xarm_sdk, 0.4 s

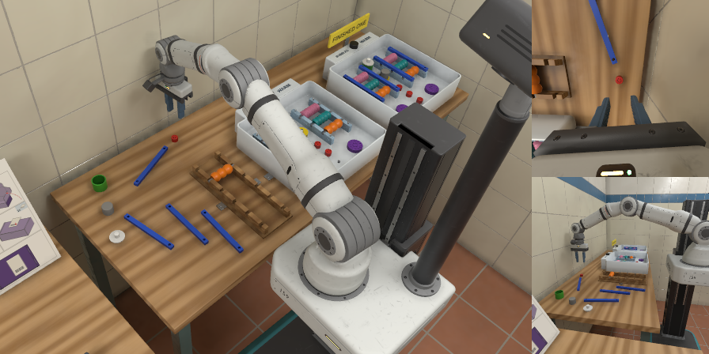R -13 -729 116, 0 0 -100, 17 -99 0, 37. Base. Camera 680 345 1255, -48 -46 -75, -74 67 7
arm.set_servo_cartesian([-13.0, -728.6, 116.1, -179.8, 0.1, 9.6])
arm.set_gripper_position(283)
base.move(0.0, 0.0, 0.0)

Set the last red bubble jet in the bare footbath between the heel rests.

arm.set_servo_cartesian([-16.8, -728.7, 116.1, -179.8, -0.1, 9.6])
base.move(2.6, -0.2, 0.9)
